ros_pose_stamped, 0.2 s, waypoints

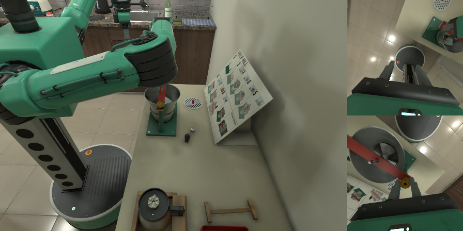R 507 69 196, 0 0 -100, -59 81 0, 27. L 349 203 312, -1 -1 -100, 11 -99 1, 60. Base. Camera 450 -674 624, 11 72 -68, 99 -13 2
right_pose: {position: {x: 0.5066, y: 0.0691, z: 0.1958}, orientation: {x: 0.310, y: -0.951, z: 0.001, w: 0.001}}
right_gripper: {position: 0.0269}
left_pose: {position: {x: 0.3489, y: 0.2033, z: 0.3117}, orientation: {x: 0.998, y: 0.055, z: -0.004, w: 0.004}}
left_gripper: {position: 0.0600}
base: {forward: 0.0000, left: 0.0000, turn_left: 0.000}

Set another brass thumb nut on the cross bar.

right_pose: {position: {x: 0.5068, y: 0.0690, z: 0.1907}, orientation: {x: 0.310, y: -0.951, z: 0.001, w: 0.001}}
right_gripper: {position: 0.0000}
left_pose: {position: {x: 0.3488, y: 0.2031, z: 0.3117}, orientation: {x: 0.998, y: 0.055, z: -0.004, w: 0.003}}
